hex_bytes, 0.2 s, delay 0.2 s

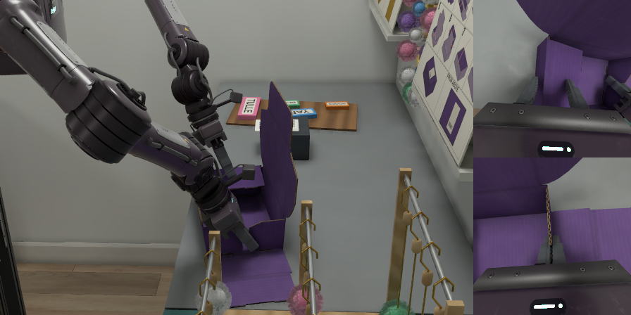R 14 740 1105, 52 85 8, 16 0 -99, 2. L -33 687 1323, 39 88 -25, 15 -33 -93, 50. Base. Camera 767, -1 44 90, 100 2 0

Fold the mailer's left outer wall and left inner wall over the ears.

800800800800800800FF07FA7DE8C696A8B48A4A95800800800
